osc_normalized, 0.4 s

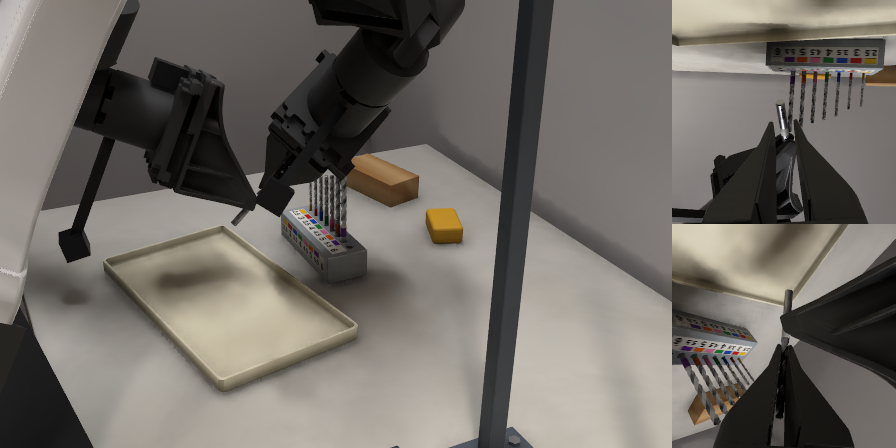R 408 7 102, -6 72 -69, -52 57 64, 5. L 382 15 89, 86 -28 -41, 24 96 -15, 15. Camera 84 -642 417, 46 77 -44, 86 -52 0

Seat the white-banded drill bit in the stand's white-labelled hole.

[0.000, 0.000, 0.000, 0.000, 0.000, 0.000, 1.00, -0.050, 0.031, -0.012, 0.025, 0.017, -0.001, 0.61]
